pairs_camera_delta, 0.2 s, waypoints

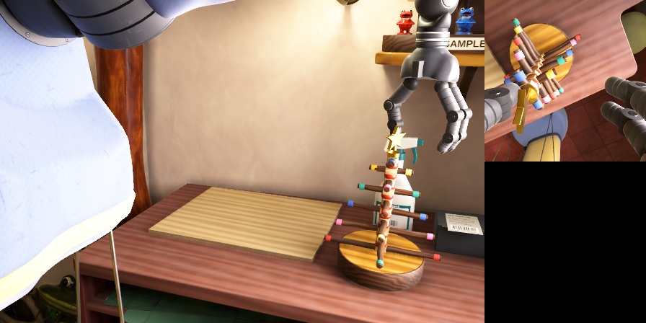R 365 -50 905, 1 96 27, 62 21 -76, 90, tips 0 -60 176, 15 52 178, -15 53 178. Base. Camera 524, 0 -96 -27

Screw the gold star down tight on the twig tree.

position x=-13 y=+5 z=-11 rotation rx=-0.7 ry=-2.4 rz=-0.8 grip=-20 thumb thumb_x=+0 thumb_y=+12 thumb_z=+0 index index_x=+0 index_y=+0 index_z=+0 middle middle_x=+0 middle_y=+0 middle_z=+0 | base forward=+0 left=+0 turn_left=+0.0
